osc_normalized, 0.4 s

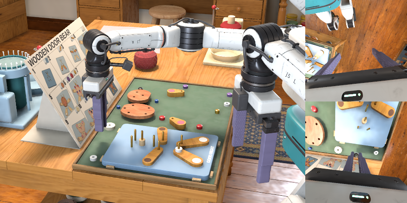R 617 -293 866, 0 0 -100, 44 90 0, 18. L 357 178 1020, 0 0 -100, 0 100 0, 128. Camera 750 1000 1601, -19 -87 -45, -98 21 1

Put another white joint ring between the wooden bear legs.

[-0.429, 0.187, 0.180, 0.000, 0.000, 0.000, 1.00, 0.000, 0.000, 0.000, 0.000, 0.000, 0.000, -1.00]
